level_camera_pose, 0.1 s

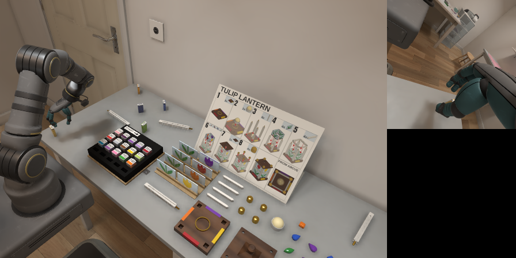R -503 722 847, -8 100 -5, -91 -9 -40, 35, tips 13 16 105, 18 63 105, 4 63 105. Base. Camera 1627, 3 65 76, 100 -5 0
R374680462492600495409491460035t500500500i500500500m500500500 B500500500

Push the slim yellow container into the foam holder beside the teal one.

R359682470492599493421489439035i500501500m500499500
